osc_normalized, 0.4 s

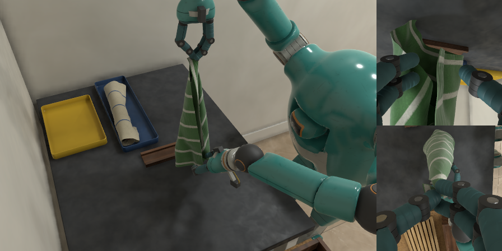R 499 -105 484, 0 -1 -100, -100 10 0, 0, tips 0 -7 145, 12 4 147, -12 0 146. L 497 -39 138, 17 -69 -70, 97 24 0, 41, tips 0 30 146, 12 -29 147, -12 -29 147. Base. Camera 833 576 932, -31 -67 -67, -91 42 0

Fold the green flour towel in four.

[0.000, 0.000, 0.000, 0.000, 0.000, 0.000, 1.00, 0.000, 0.000, 0.000, 0.000, 0.000, 0.000, 0.000, 0.000, 0.000, 0.024, -0.113, -0.055, 0.000, 0.000, 0.000, 0.34, 0.000, 0.000, 0.000, 0.000, 0.000, 0.000, 0.000, 0.000, 0.000, 0.000, 0.000, 0.000]
